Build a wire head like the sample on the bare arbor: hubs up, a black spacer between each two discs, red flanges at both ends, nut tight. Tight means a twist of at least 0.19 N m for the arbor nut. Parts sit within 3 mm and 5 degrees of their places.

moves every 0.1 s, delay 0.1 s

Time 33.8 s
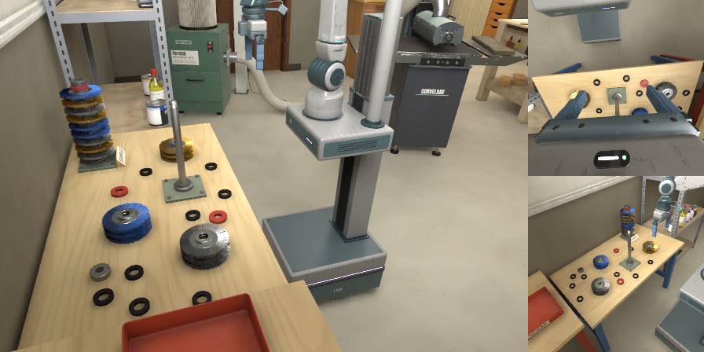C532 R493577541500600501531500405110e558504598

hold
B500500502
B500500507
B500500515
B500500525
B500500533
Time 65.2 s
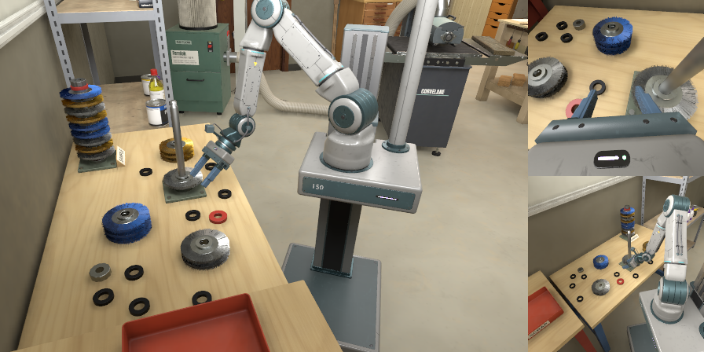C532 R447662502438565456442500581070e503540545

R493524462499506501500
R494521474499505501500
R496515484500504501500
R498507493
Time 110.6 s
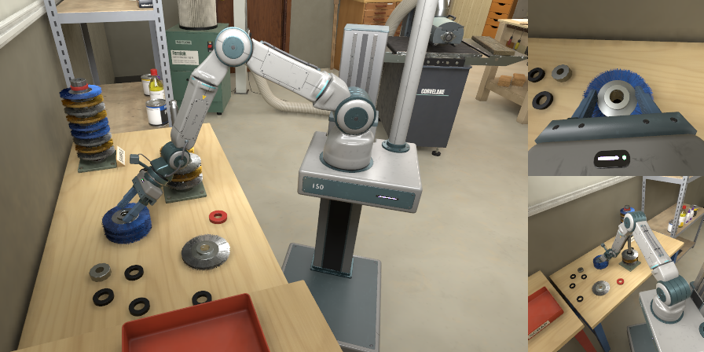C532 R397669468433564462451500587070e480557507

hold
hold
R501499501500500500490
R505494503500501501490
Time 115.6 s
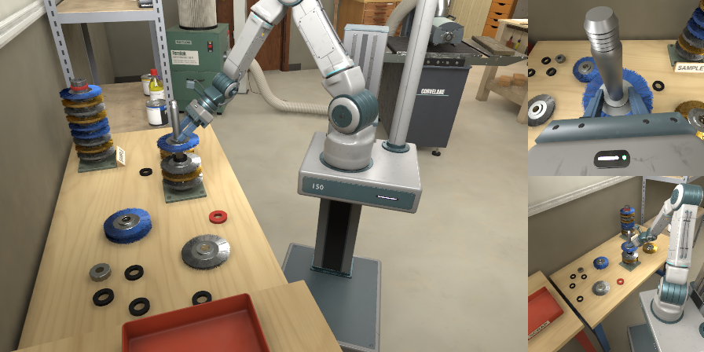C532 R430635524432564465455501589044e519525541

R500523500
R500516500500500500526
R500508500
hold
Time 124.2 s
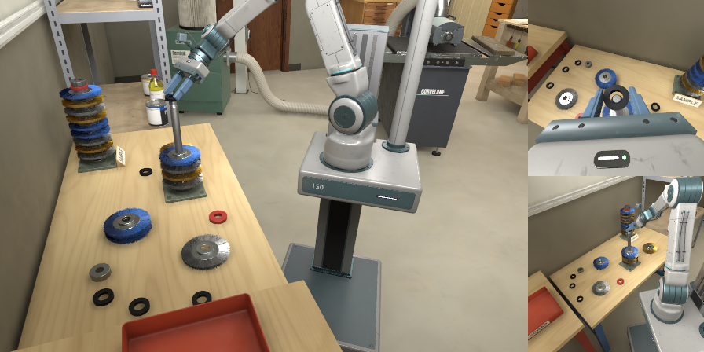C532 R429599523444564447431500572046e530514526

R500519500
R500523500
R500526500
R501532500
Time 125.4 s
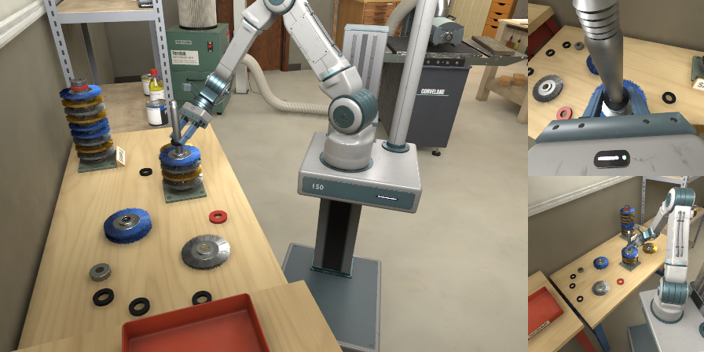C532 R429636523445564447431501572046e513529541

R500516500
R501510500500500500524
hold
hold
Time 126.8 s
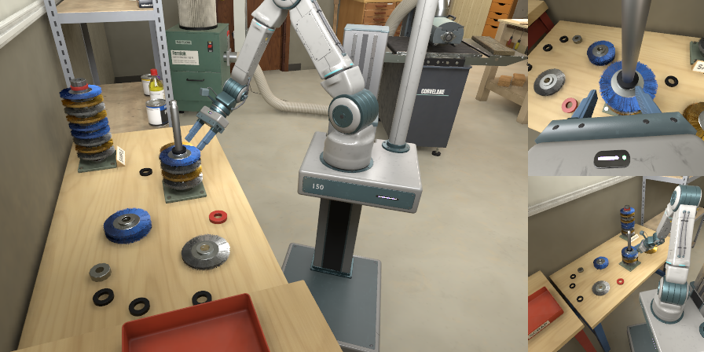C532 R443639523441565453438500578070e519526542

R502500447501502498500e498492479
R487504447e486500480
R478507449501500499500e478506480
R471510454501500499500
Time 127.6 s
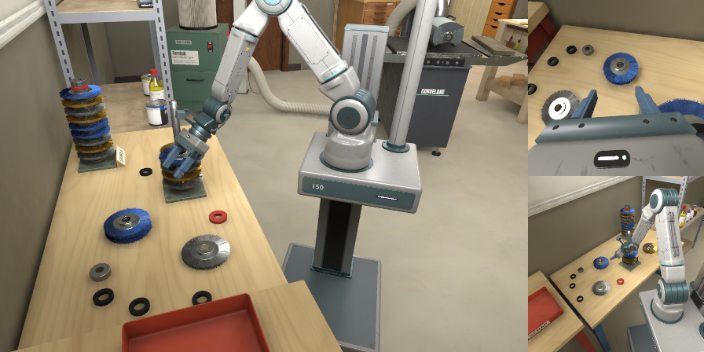C532 R429645487442568456440500580070e506528526

R456524475499503501500
R456525476499503502500e466533482
R457526477499503502500e468534480
R460526478499504502500e471535478
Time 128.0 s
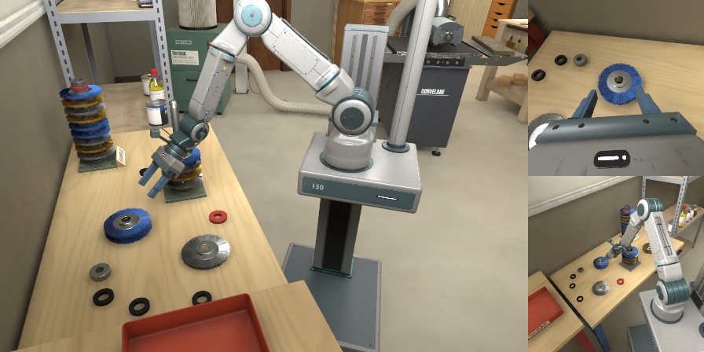C532 R412655476439567457442501582070e492540519

R463525479499504503500e475533477
R472519484499504503500
R481512491
R491505496
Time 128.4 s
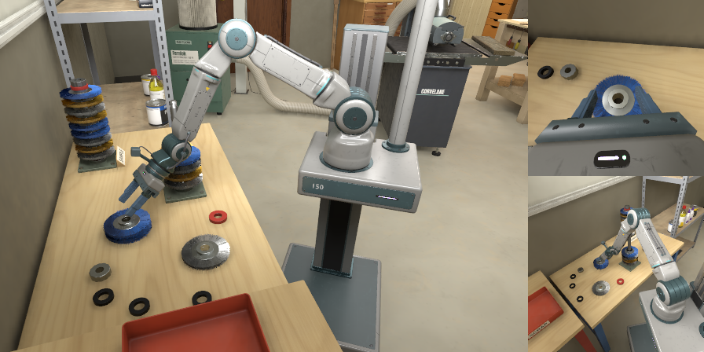C532 R398664468436565459447500585070e482553511

hold
hold
hold
R500509501
R500518500
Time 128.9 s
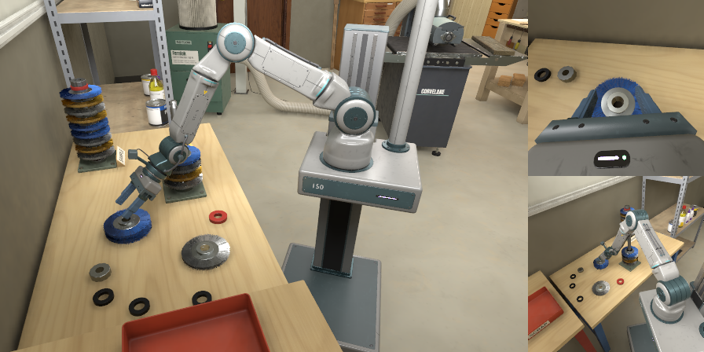C532 R397665468435564459447500585070e481555509

R501522500
R500516500
R501511501
R500506500
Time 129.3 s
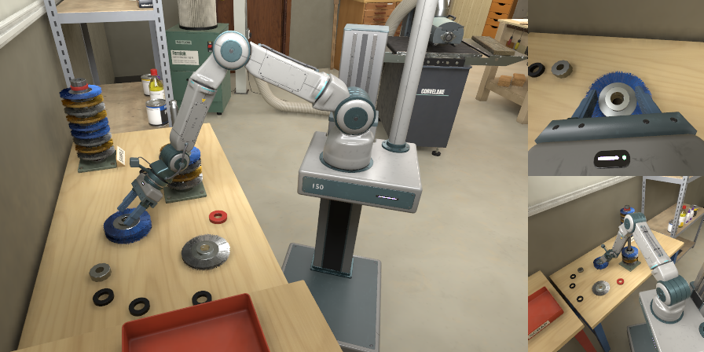C532 R397672468435564459447500585070e478560508

hold
hold
R500500500500500500460
hold
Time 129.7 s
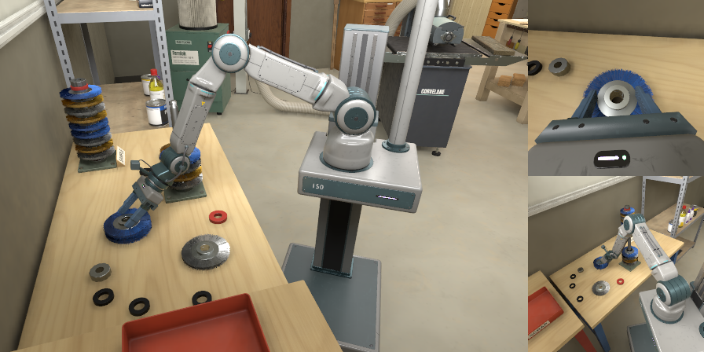C532 R397674468435564459447500585070e478561507

hold
hold
R500499501500500500490
R504494502499499501490
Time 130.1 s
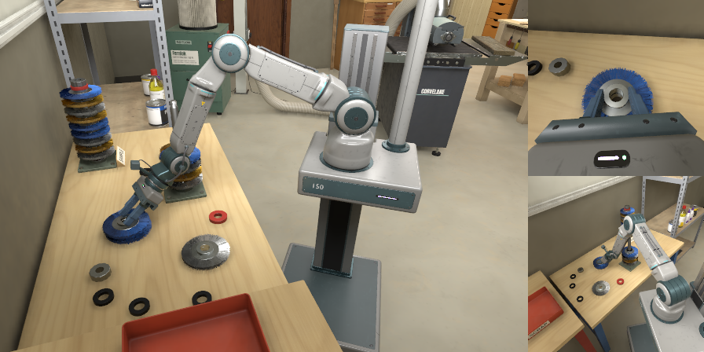C532 R397674468435564459447500585044e478561507

R509487505499498501490
R516474510499497502500
R522463514499495502500e520468524
R526455516499494502500e526463531
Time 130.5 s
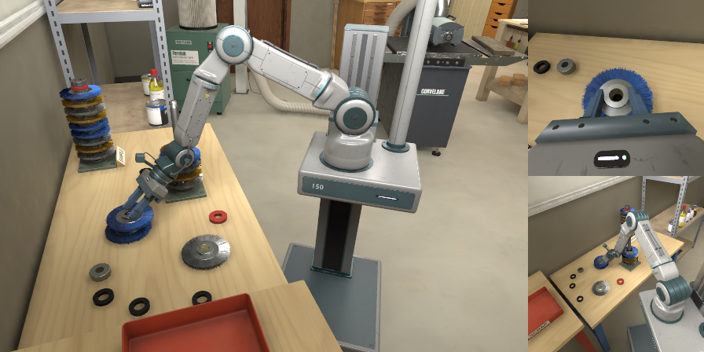C532 R401667471435563457444500583044e480556510

R527452516499493501500e531462533
R526449515499493501500
R524449514499493501500
R522448514499494500500
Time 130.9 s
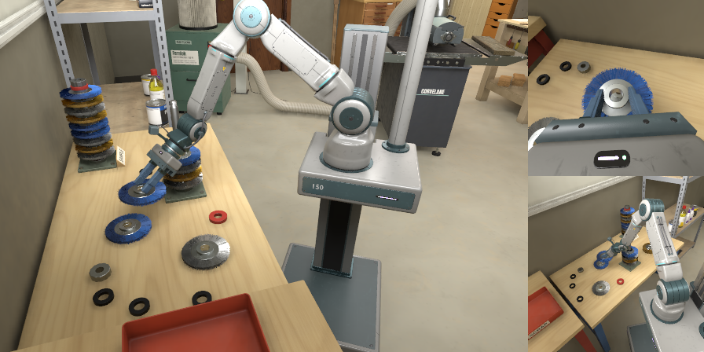C532 R412648477438561450437500578044e492541522

R520447513500495500500
R518446512
R516446511500498500500
R513446512500499499500
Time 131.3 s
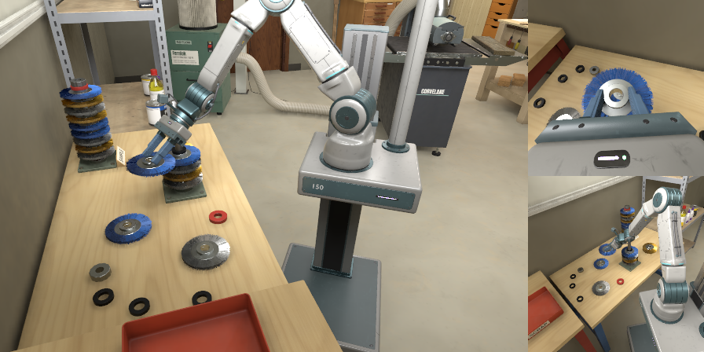C532 R420627482441561447433500574044e508527528

R512446515
R510446519
R509448523
R507452530501499500500
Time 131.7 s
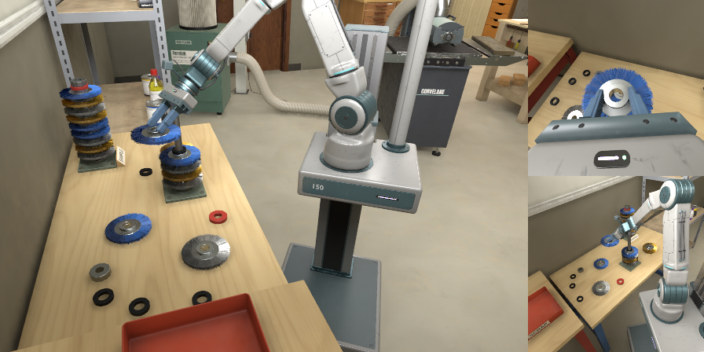C532 R424609487442562447432500574044e525515522

R507458537501499499500
R506470546e516495505
R505481551500499499500
R504494553
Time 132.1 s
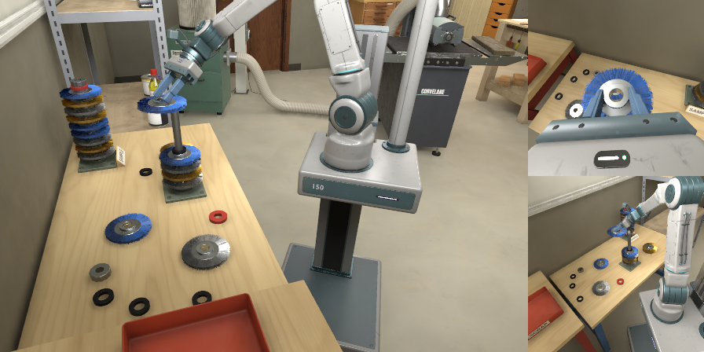C532 R428591504444563447432500573044e535511520

R504503549501498500500
R504508537501499500500
R503508524
R501504510
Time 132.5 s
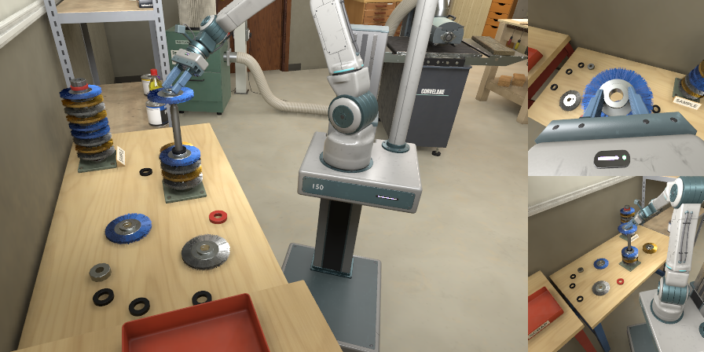C532 R429592522445564446430500572044e534512526

R500501503
hold
hold
R500503500
R501508500
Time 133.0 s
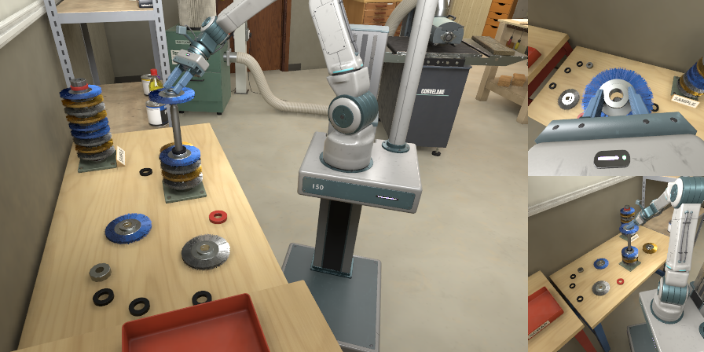C532 R429593523445564447430500572044e533513527

R501513500
R501516501
R500519501
R500523500
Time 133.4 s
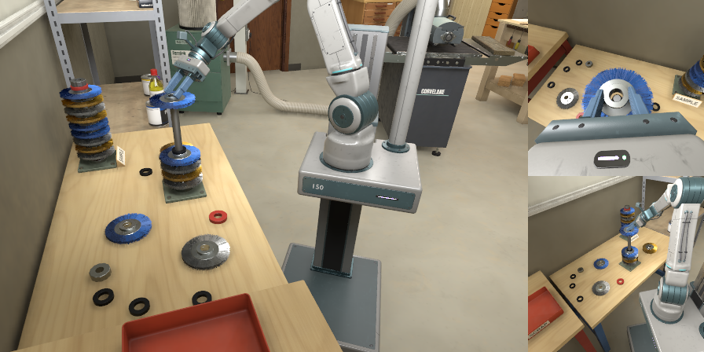C532 R429597523445564446430500572044e531514529

R500529499e489509514
R500535500
R500541500
R500544500
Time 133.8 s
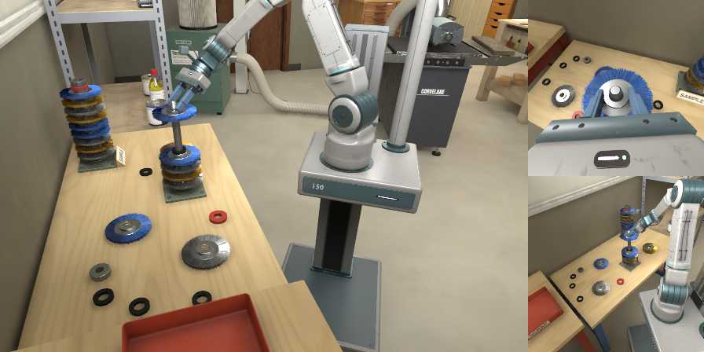C532 R429607523445564446430500572044e527517534

R500546500
R500545500
R500539500e484521521
R500532500e488518518
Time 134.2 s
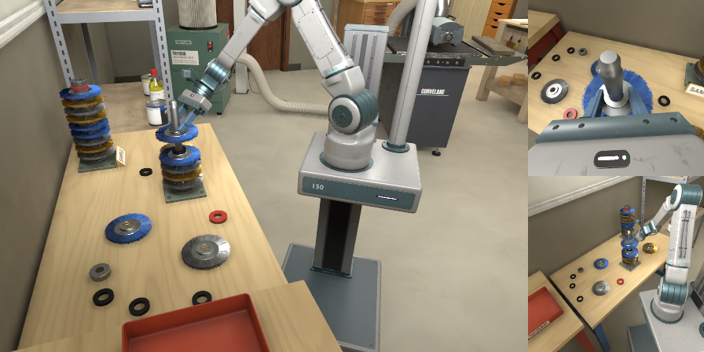C532 R429627524445564446430500572044e519525541

R500523500e491514513
R500516500500500500526e493509508
R500507500e497505504
Re499502501
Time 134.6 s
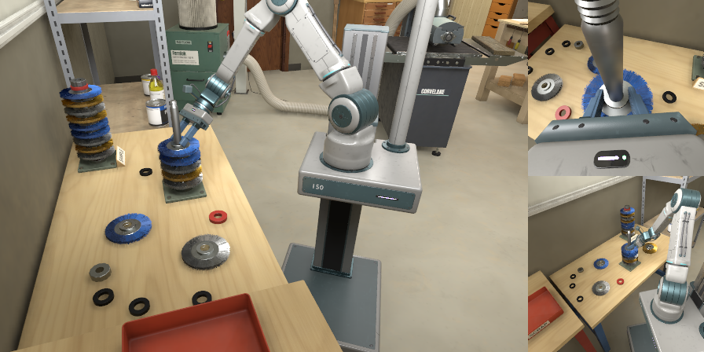C532 R429637523445564446430500572044e515531547

hold
R501500499
hold
hold
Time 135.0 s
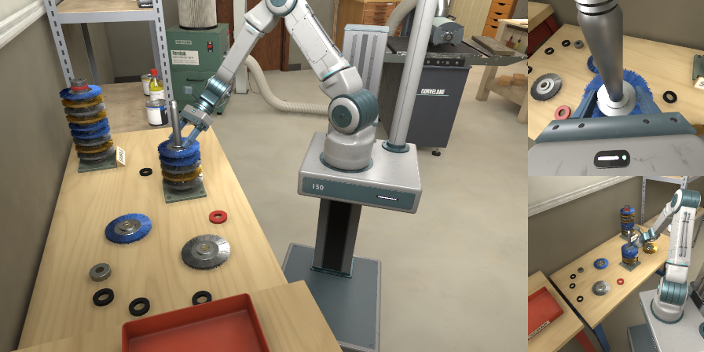C532 R429638523445564446430500572070e515531547

hold
R505498505
R513496509
R528491509
R539488503500499500500
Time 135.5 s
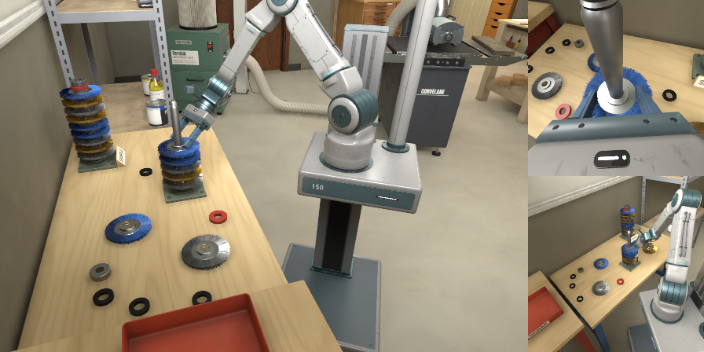C532 R432638525445564446430500572070e516530548

R541487485501497499500
R534489466501495499500
R519494449501493499500e507487482
R505499443501492499500e496495486
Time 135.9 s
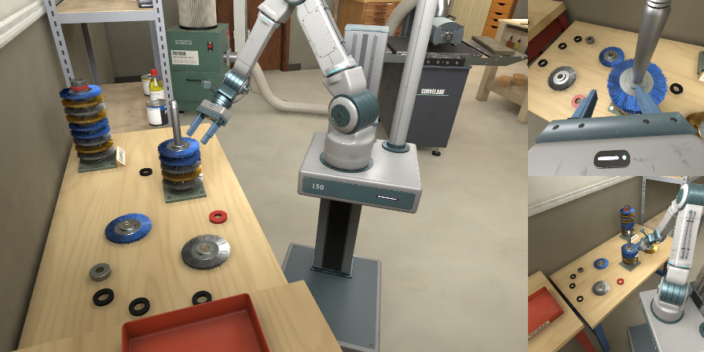C532 R446633520447565445428500570070e525522543

R492503443500492499500
R484506444500493499500
R479509446500493500500
R477511447501493500500
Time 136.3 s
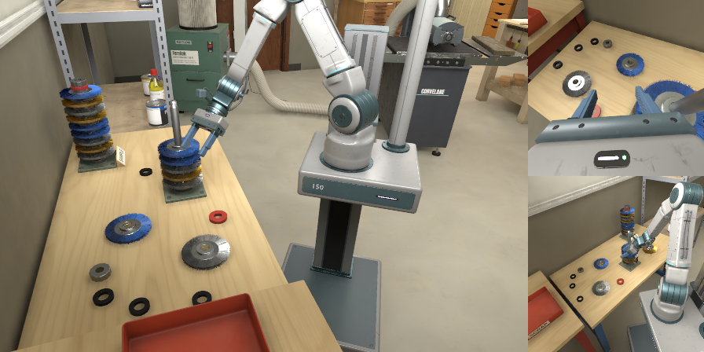C532 R445634498454566440421500562070e521522537

R475513448501494500500e467519492
R475514449500494500500
R476517451500494500500
R476519451500495500500
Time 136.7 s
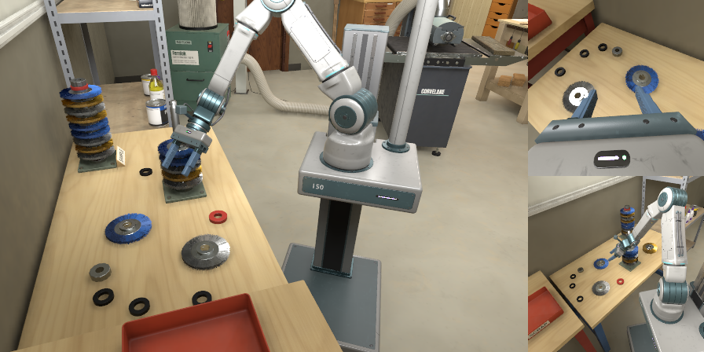C532 R436639477459566437416500554070e508529533

R477520450500495500500
R478521451500495500500
R478522452500495500500
R478523452500496500500e471532475
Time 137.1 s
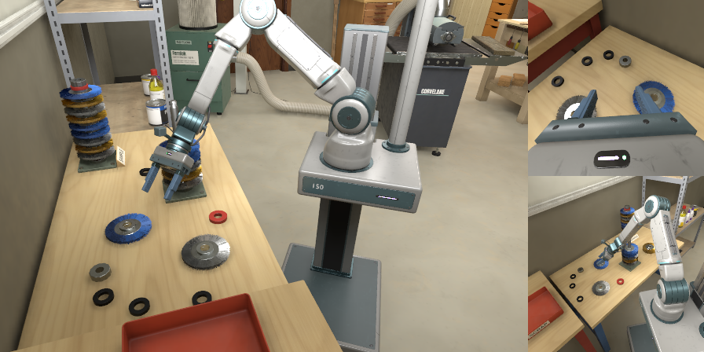C532 R426647457465566434412500547070e494540525

R479523451500497500500
R480523451500497501500
R480522451499497501500
R480523451499497501500
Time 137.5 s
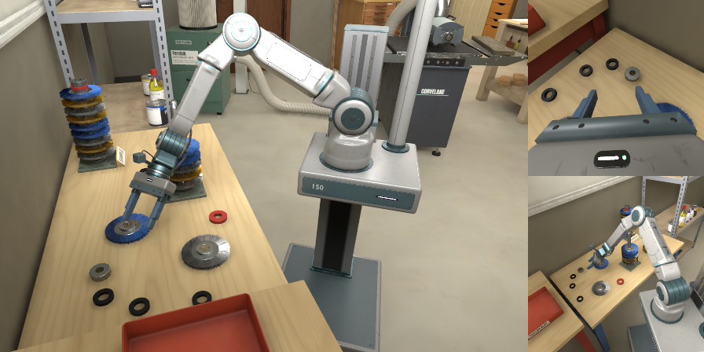C532 R418656437469566432409500542070e483552513

R480522451
R481522450499498501500
R481521452
R483520456499498501500
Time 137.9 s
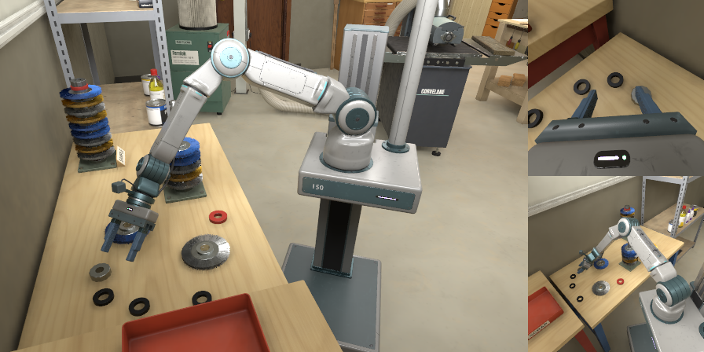C532 R410665417471565430408500539070e476565497

R487515466
R491510479
R495504491
R498501497499500500500
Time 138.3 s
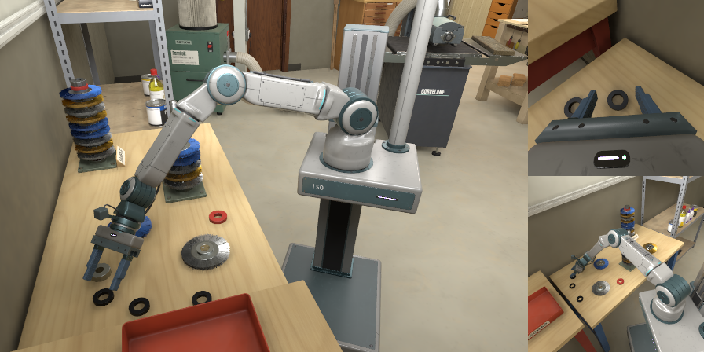C532 R404672403472565429407500537070e475576483

R500500500
hold
hold
R500509500
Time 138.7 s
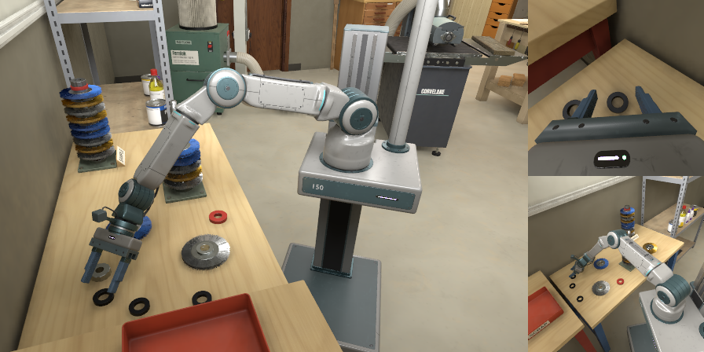C532 R404672402472564428407501537070e475578482

R500519500
R500523500
R499518500
R500511500
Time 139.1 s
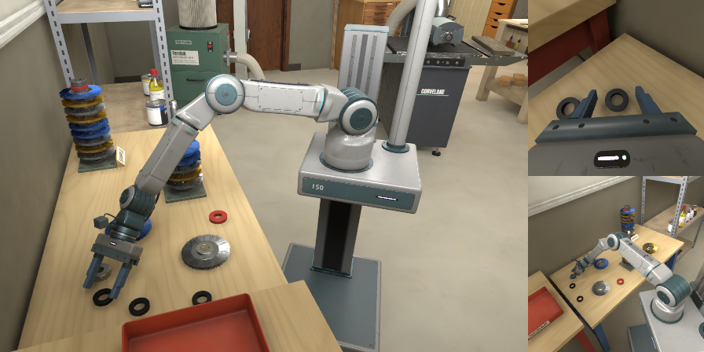C532 R404678402472564429407501537070e473582482

R500506500
R500502500
hold
hold
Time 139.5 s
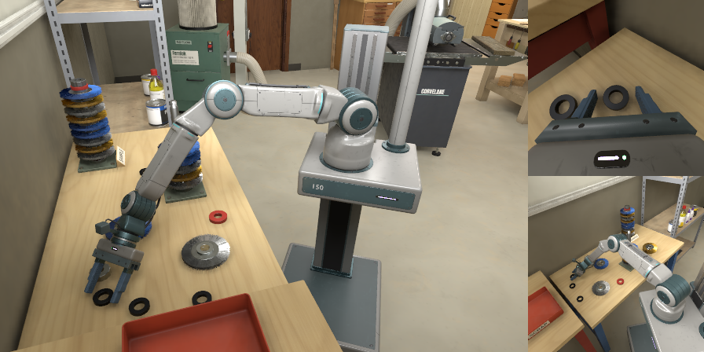C532 R404681402472564428407501537070e473585482

R500499500500500500460
hold
hold
hold
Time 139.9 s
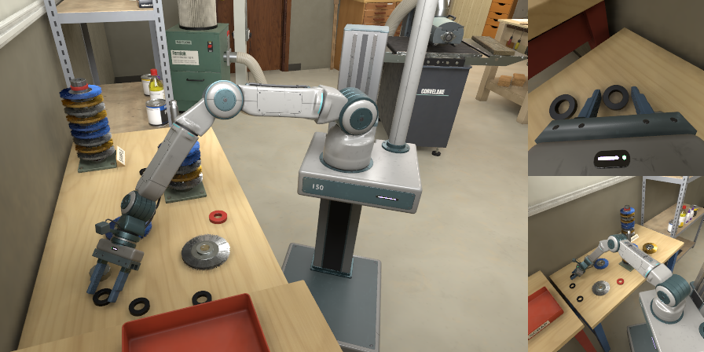C532 R404681402472564428407501537044e473585482

R501500501500500500490
R501495505500500500490
R501489511500500500490
R501478522
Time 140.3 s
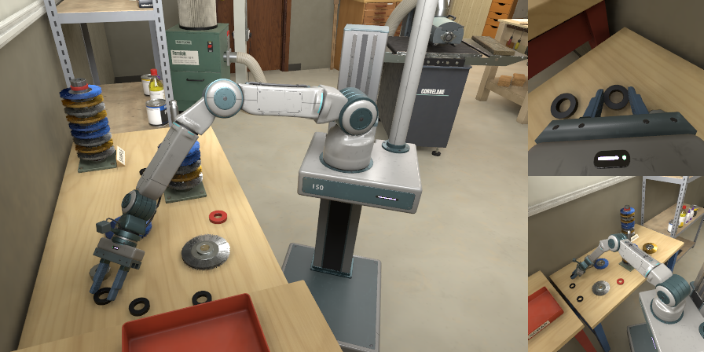C532 R404680403472564429407501537044e473585483

R502470533501500500500
R503462540
R504461541501501500500
R505461542
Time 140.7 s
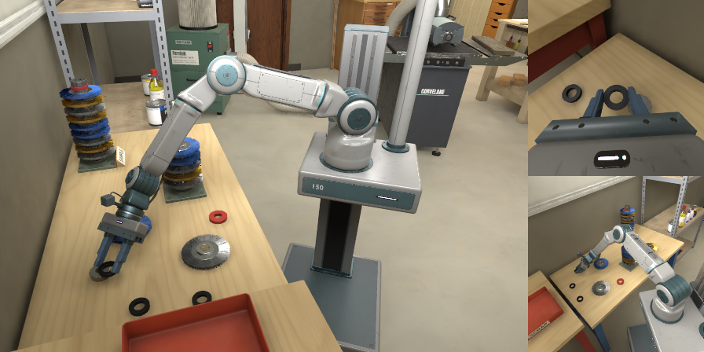C532 R405668416471565429407500537044e474572492

R506461542500501499500
R507461543500501499500
R507462543500502500500
R507462543500502500500
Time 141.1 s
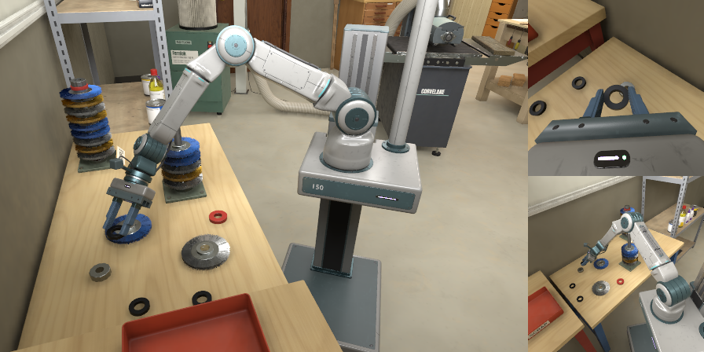C532 R407653433470565430408500539044e480556502

R508462542500502500500
R508462542500502500500
R509462543500503500500
R509462543500503500500e527470518
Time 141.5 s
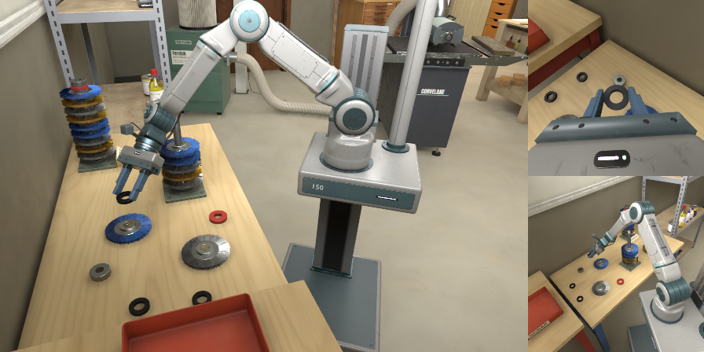C532 R411638450468565431409500542044e490542510

R510463543500503500500
R511464543500503500500
R512464543500504500500
R512464543500504500500
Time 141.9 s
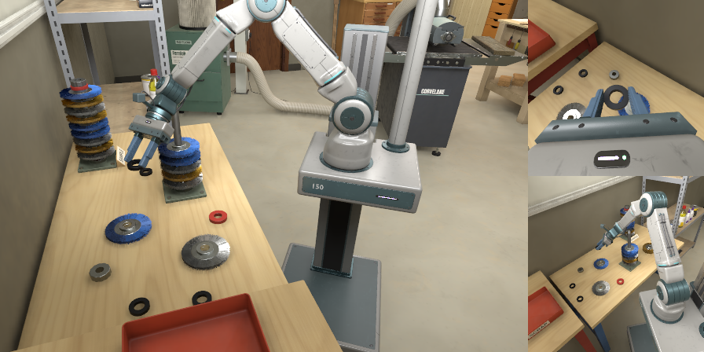C532 R415623468464565433412500547044e501530516

R511465543499504500500
R511466544500504500500
R512466545500504500500
R513467546500504500500
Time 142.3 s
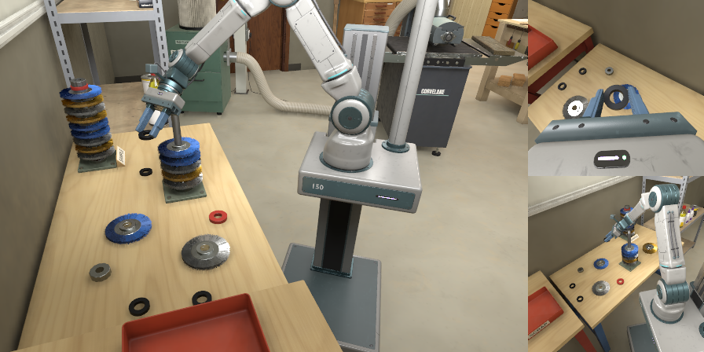C532 R420609485460565435415500552044e513521519

R513470547499504500500
R512473549499504500500
R512478550500504500500
R512486550500504500500
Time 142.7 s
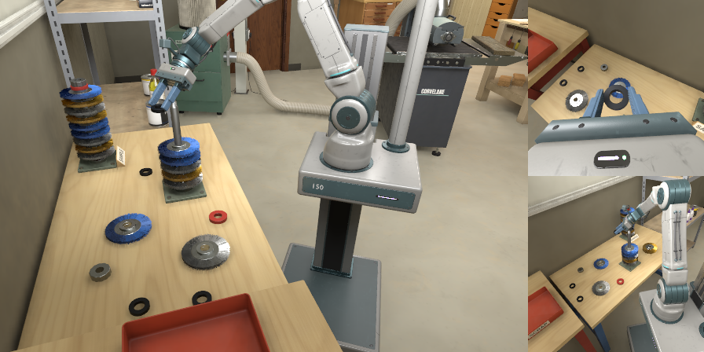C532 R425597504457564437418500557044e523516521

R511495547500504500500e508500514
R509501537500503500500
R506503524500502500500
R503503511
